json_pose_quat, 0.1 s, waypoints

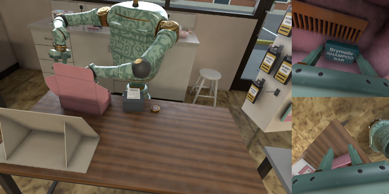R 438 -280 150, 20 -1 -98, -98 0 -20, 40. L 470 11 21, 22 8 -97, -36 93 0, 91. Base. Camera 1002 687 686, -71 -42 -57, -56 83 8
{"right": {"position": [0.438, -0.280, 0.150], "rotation": [0.068, -0.703, 0.703, -0.076], "gripper": 0.040}, "left": {"position": [0.470, 0.011, 0.021], "rotation": [0.115, -0.182, 0.976, 0.020], "gripper": 0.091}, "base": [0.000, 0.000, 0.000]}

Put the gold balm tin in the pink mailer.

{"right": {"position": [0.438, -0.279, 0.150], "rotation": [0.071, -0.705, 0.702, -0.077]}, "left": {"position": [0.461, 0.008, 0.085], "rotation": [0.118, -0.177, 0.977, 0.018]}, "base": [0.000, 0.001, -0.001]}
